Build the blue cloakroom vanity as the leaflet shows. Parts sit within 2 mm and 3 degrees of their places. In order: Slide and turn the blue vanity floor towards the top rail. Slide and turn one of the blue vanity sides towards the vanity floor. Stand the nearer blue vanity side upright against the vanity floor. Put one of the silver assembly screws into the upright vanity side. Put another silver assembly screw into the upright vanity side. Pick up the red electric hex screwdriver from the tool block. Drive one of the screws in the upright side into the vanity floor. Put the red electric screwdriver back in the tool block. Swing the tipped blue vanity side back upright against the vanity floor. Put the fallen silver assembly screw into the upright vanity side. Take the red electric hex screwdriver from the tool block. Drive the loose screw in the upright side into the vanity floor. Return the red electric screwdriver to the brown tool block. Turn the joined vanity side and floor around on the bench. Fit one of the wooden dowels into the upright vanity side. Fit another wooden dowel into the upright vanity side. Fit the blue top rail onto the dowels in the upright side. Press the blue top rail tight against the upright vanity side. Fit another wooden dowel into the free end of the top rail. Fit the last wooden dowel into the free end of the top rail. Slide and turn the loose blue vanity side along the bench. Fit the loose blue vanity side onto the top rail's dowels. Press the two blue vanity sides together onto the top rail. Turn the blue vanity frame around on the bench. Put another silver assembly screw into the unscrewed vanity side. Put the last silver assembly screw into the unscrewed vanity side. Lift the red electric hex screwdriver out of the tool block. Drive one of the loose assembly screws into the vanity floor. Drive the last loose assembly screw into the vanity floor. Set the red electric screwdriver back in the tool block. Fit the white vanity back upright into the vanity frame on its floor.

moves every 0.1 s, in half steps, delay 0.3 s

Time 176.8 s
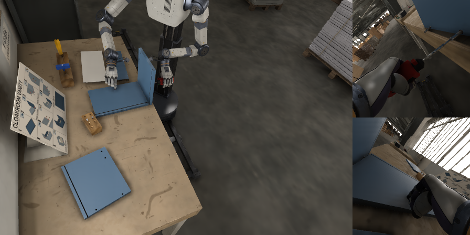C550 R443750508509588453515453413000t521544580i517547624m506544575r490541566l477539560e407699626 L523765545500598482466517592002t515464622i521439623m505454620r488445622l472439608e588722615

L487498491
hold
Ri501491497
hold
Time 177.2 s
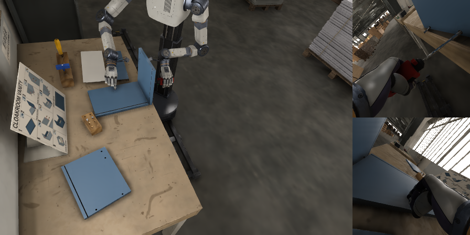C550 R443750508509588453515453413000t521544580i517547624m506544575r490541566l477539560e407699626 L522765544500598482466517593002t515464622i521439623m505454620r488445622l472439608e587722615

Ri501490496
L489500490
L486500490
Ri501491497
